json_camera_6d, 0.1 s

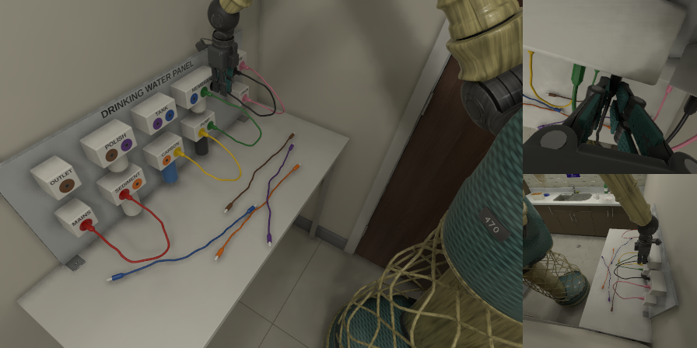R -127 -284 1034, -11 64 76, 54 -60 58, 13. Base. Camera 867, 4 -69 -72
{"arm": {"position": [-0.127, -0.284, 1.034], "rotation": [-0.832, -0.479, 0.280, 0.543, -0.603, 0.584], "gripper": 0.013}, "base": [0.000, 0.000, 0.000]}

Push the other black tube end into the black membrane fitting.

{"arm": {"position": [-0.139, -0.290, 1.038], "rotation": [-0.831, -0.486, 0.271, 0.543, -0.603, 0.584], "gripper": 0.000}, "base": [0.000, 0.000, 0.000]}
